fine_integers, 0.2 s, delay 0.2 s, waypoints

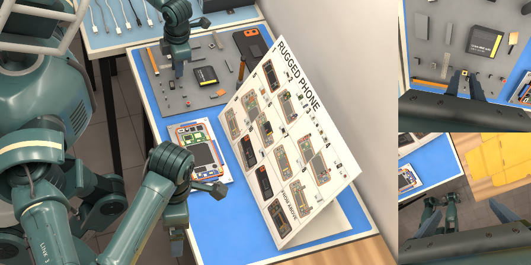R 300 -328 253, 0 0 -100, 0 -100 0, 110. L 384 272 45, 0 0 -100, 16 -99 0, 22. Base. Camera 233 -949 1360, 11 60 -79, 99 -14 2
30003,-32809,25334,-31412,2,1,11000,38368,27199,4469,31277,2452,-7,2232,0,0,0

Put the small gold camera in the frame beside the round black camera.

30022,-32812,25331,-31412,4,2,11000,38361,27220,3200,31259,2432,-88,1932,-21,6,1
